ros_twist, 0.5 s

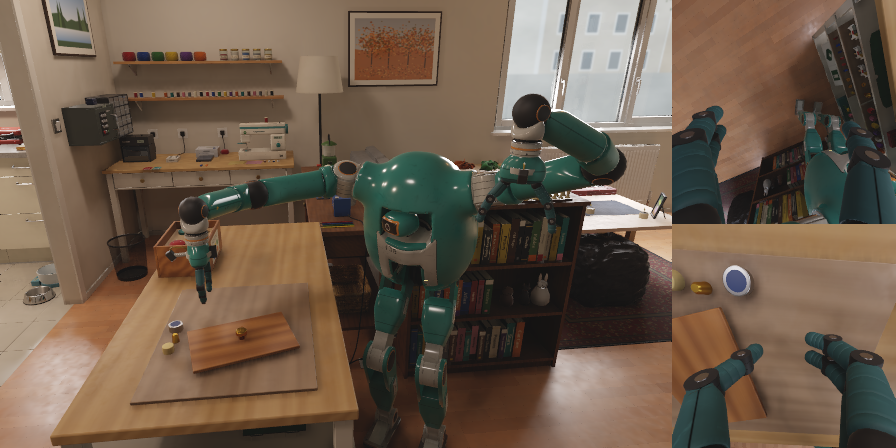R 610 -427 80, 1 1 -100, -80 -61 -1, 46, tips 0 -32 145, 12 31 146, -12 31 146. L 424 325 335, 0 0 -100, 0 -100 0, 126, tips 0 75 145, 12 -74 147, -12 -74 147. Base. Camera 1417 350 662, -85 -40 -34, -42 91 -1

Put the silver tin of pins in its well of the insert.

right_twist: {linear: {x: 0.000, y: 0.000, z: 0.000}, angular: {x: 0.00, y: 0.00, z: 0.00}}
right_gripper: {position: 0.046}
right_thumb: {thumb_x: 0.000, thumb_y: 0.000, thumb_z: 0.000}
right_index: {index_x: 0.000, index_y: 0.000, index_z: 0.000}
right_middle: {middle_x: 0.000, middle_y: 0.000, middle_z: 0.000}
left_twist: {linear: {x: 0.000, y: 0.000, z: 0.000}, angular: {x: 0.00, y: 0.00, z: 0.00}}
left_gripper: {position: 0.126}
left_thumb: {thumb_x: 0.000, thumb_y: 0.000, thumb_z: 0.000}
left_index: {index_x: 0.000, index_y: 0.000, index_z: 0.000}
left_middle: {middle_x: 0.000, middle_y: 0.000, middle_z: 0.000}
cmd_vel: {linear: {x: 0.079, y: 0.061}, angular: {z: -0.110}}
